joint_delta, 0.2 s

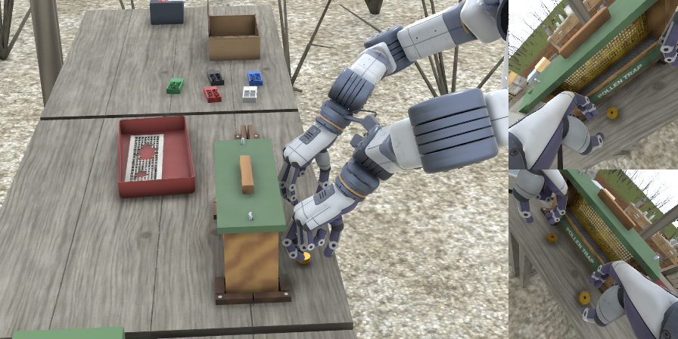R joints 46 46 -67 121 32 -70 49, 487 -115 45, 0 0 -100, 93 37 0, 46, tips 15 16 125, 23 77 125, 6 77 125, -10 40 66, -21 39 60. L joints 95 32 -124 118 37 -65 107, 498 98 47, -1 0 -100, -100 2 1, 34, tips 16 -24 124, 24 -72 125, 6 -73 125, -10 -40 65, -21 -39 59. Torso joints 726. Base. Camera 679 1350 850, -5 -89 -45, -100 7 -1

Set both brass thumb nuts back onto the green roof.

R507512496493533538446501t500500499i500500500m500500500r500500500l500500500 L491462513474514492506507t499505501i500497500m500498501r500500501l500500501 T499 B500500500
